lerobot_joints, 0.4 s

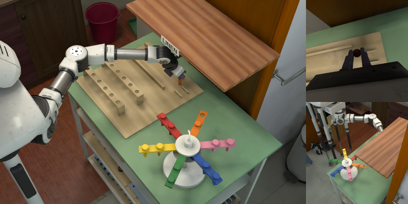R joints -42 91 95 76 106 61 140, 960 38 81, 50 0 -86, 0 -100 0, 22. Torso joints 633. Camera 84 -879 1411, 39 50 -77, 80 -60 1
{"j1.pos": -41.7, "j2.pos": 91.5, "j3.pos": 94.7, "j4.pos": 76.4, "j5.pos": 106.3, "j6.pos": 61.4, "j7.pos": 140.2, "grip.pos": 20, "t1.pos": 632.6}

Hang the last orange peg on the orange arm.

{"j1.pos": -46.1, "j2.pos": 95.0, "j3.pos": 92.8, "j4.pos": 91.8, "j5.pos": 114.8, "j6.pos": 61.7, "j7.pos": 126.3, "grip.pos": 0, "t1.pos": 631.5}
